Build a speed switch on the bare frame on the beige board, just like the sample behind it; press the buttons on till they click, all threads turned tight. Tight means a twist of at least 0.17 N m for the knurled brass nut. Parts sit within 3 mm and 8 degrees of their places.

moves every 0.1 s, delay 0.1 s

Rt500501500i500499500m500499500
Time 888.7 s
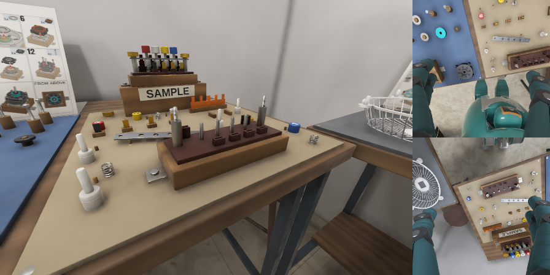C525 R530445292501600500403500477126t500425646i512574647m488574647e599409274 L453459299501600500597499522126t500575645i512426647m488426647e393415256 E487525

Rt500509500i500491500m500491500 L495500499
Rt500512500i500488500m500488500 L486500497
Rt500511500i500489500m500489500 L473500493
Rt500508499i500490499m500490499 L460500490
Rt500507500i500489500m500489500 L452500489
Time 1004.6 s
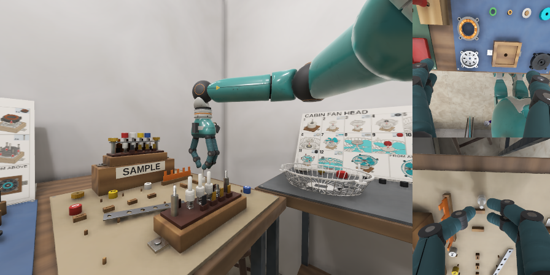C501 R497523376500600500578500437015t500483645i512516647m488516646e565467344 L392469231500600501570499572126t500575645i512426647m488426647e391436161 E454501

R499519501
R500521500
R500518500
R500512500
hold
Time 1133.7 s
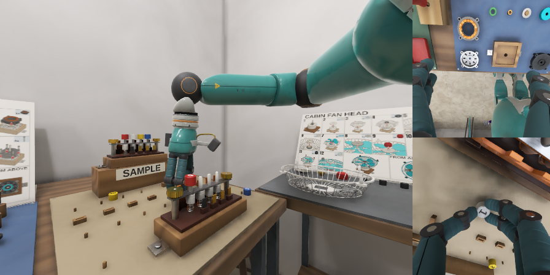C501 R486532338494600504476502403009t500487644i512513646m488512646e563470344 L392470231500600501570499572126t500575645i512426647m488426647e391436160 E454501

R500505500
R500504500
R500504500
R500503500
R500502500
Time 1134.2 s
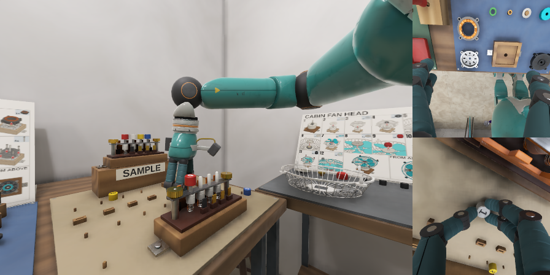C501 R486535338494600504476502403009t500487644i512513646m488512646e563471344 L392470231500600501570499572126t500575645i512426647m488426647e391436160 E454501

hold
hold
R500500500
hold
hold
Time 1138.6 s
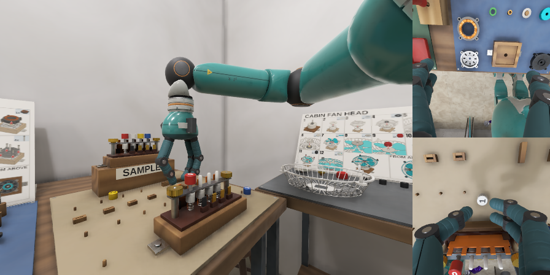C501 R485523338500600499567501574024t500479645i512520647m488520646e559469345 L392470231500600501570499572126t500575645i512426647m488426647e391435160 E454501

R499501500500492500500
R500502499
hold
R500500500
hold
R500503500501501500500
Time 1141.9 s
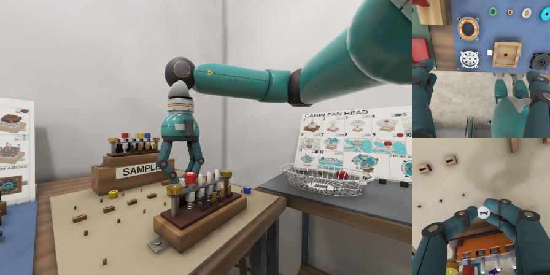C501 R486523337500600501586500551009t500487645i512513647m488514646e559470345 L392469231500600501570499572126t500575645i512426647m488426647e391436161 E454501

R510477484500536500500 Le500498499
R512481481500537500500t500516493i500486494m500488495
R515487478499537499500
R514485478500536500500
R515489477499536500500e511487495
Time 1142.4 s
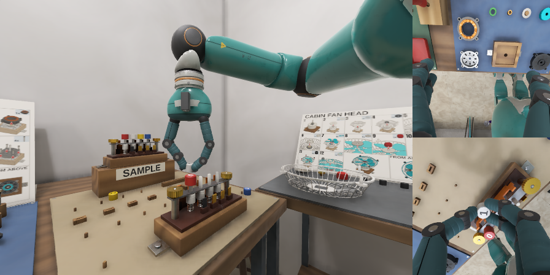C501 R493512325500600501598500479009t500487645i512513647m488514646e564463343 L392470231500600501570499572126t500575645i512426647m488426647e391436160 E454501

R513494480499531500500e509487495
R509501486499522500500e507494497
R505505493499512500500
R502504498499505500500
R500501500
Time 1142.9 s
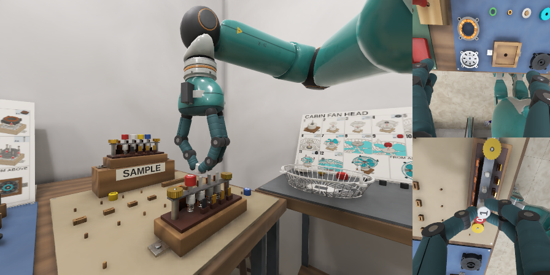C501 R497512319500600500585500447009t500487645i512513647m488514646e568460342 L392470231500600501570499572126t500575645i512426647m488426647e391436160 E454501

hold
hold
R499501500500500498500
R498503501499500495500
R498505501499500494500
R499505500
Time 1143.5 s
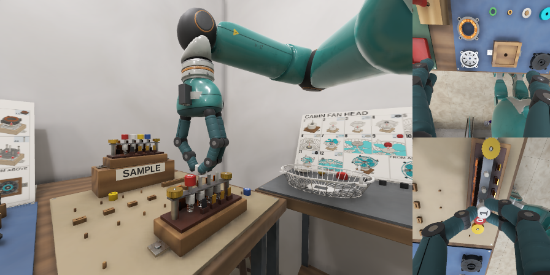C501 R497512319503600499584496447009t500487645i512513647m488514646e565461343 L392470231500600501570499572126t500575645i512426647m488426647e391436160 E454501

R500504500
R500504500
R500504500
R500505500
R500505500
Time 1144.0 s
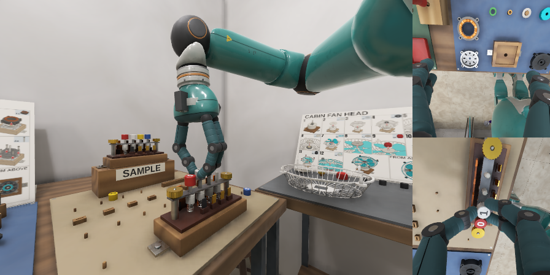C501 R496515319506600499584494447009t500487645i512513647m488514646e563463343 L392470231500600501570499572126t500575645i512426647m488426647e391436160 E454501

R500504500
R500504500
R500505500
hold
R500504500
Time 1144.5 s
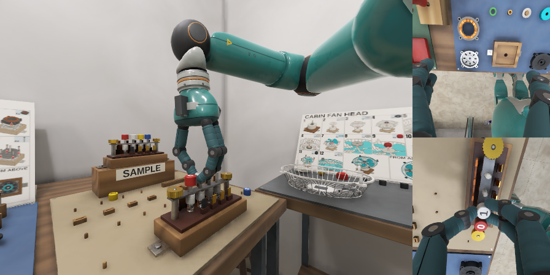C501 R496516319506600499584494447008t500487645i512512646m488513646e563463344 L392470231500600501570499572126t500575645i512426647m488426647e391436160 E454501

R500502500
R500500500
R500498500
R500497500
R500497500
hold
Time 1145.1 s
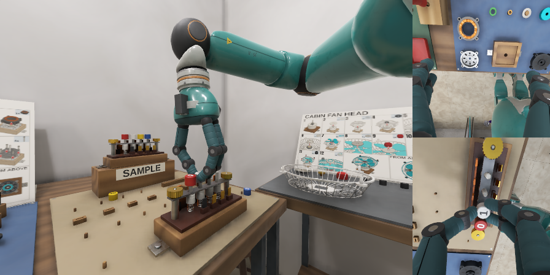C501 R497516319507600499584494447009t500487645i512512646m488513646e563463343 L392470231500600501570499572126t500575645i512426647m488426647e391436160 E454501

hold
R500500500
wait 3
Rt500510496i500492497m500492497
Rt500502500i500499500m500499500
Rt500499500i500501500m500501500
Rt500498500i500502500m500502500
Rt500497499i500503499m500503499
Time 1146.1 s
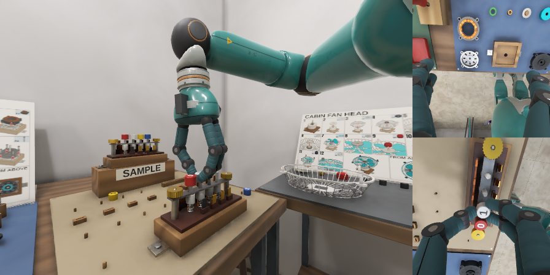C501 R497516319506600499584494447012t500485646i512514647m488515647e563463343 L392470231500600501570499572126t500575645i512426647m488426647e391436160 E454501

Rt500494500i500506500m500506500
Rt500494500i500506500m500506500
Rt500496500i500504500m500503500
hold
Rm500499500
R500497500
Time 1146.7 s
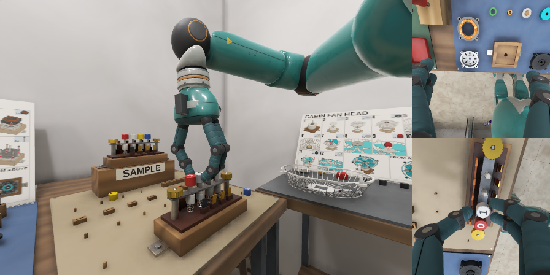C501 R497516319506600499584494447024t500479645i512520647m488520646e563463343 L392470231500600501570499572126t500575645i512426647m488426647e391436160 E454501

R500490500500501500500
R494485503500506500500
R481488509500516500500
R468494515501525500500
R460501519501532500500
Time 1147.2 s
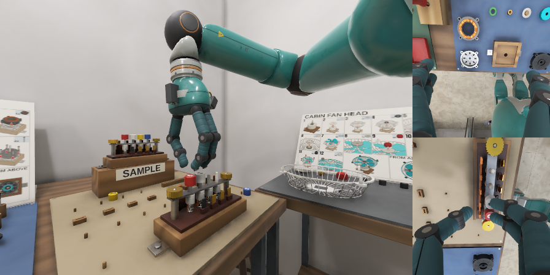C501 R491511322506600498575494434024t500479645i512520647m488520646e560463344 L392470231500600501570499572126t500575645i512426647m488426647e391436160 E454501

R457505520501535500500
R456507520502535501500
R457508520502535501500
R457508520502535501500
R457508520502535501500
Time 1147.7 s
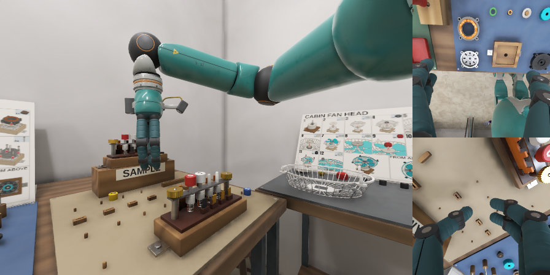C501 R468514333505600497520496402024t500479645i512520647m488520646e540468347 L392470231500600501570499572126t500575645i512426647m488426647e391436160 E454501

R457507520502534501500
R458510520502534502500
R460514519502534502500
R468518515502530502500
R481518509502521502500
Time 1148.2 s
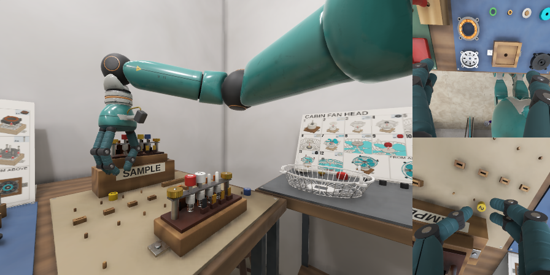C501 R446519343502600498458499409024t500479645i512520647m488520646e520472343 L392470231500600501570499572126t500575645i512426647m488426647e391436160 E454501

R492516504502512501500
R499509501501505501500
R500502500
hold
R500500500
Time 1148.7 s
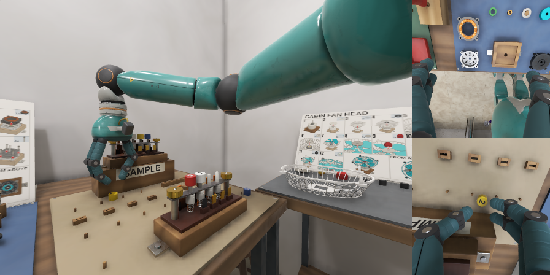C501 R443524345500600500444500417024t500479645i512520647m488520646e516475342 L392470231500600501570499572126t500575645i512426647m488426647e391436160 E454501

R500503500
R500509500500499500500
R500515500
R499519501500499500500
R499519501500499500500
R500516500
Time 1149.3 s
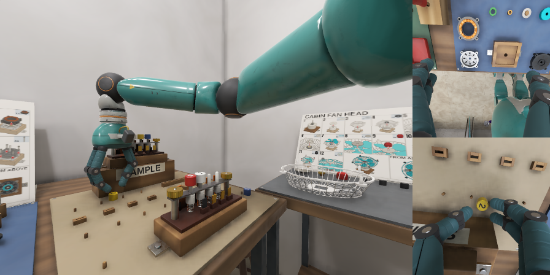C501 R442531345500600500445500416024t500479645i512520647m488520646e517478342 L392470231500600501570499572126t500575645i512426647m488426647e391436160 E454501

R500510500
R500504500
hold
hold
Rt500505500i500495500m500496500
hold
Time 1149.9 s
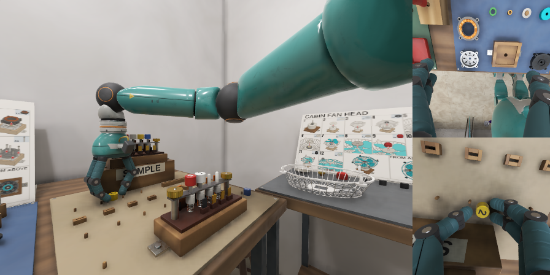C501 R442535345500600500445500416024t500479645i512520647m488520646e517480342 L392470231500600501570499572126t500575645i512426647m488426647e391436160 E454501

Ri500495500m500496500
Rt500505500i500495500m500496500
Rt500505500i500495500m500496500
Rt500500501i500498500m500496500
Rt500503499i500498499m500499500
